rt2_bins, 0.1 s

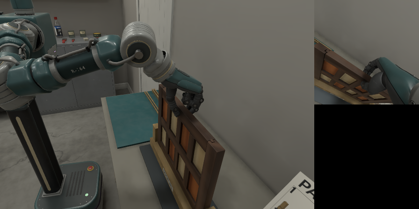R 579 -539 302, 8 0 -100, 99 13 8, 20, tips 15 30 125, 24 65 125, 7 65 125, -10 42 56, -22 42 51. Base. Camera 425 -944 571, 17 85 -51, 98 -19 1

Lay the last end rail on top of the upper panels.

0 128 128 128 128 128 128 174 128 126 128 128 130 128 128 130 128 128 127 130 128 127 129 128 128 128
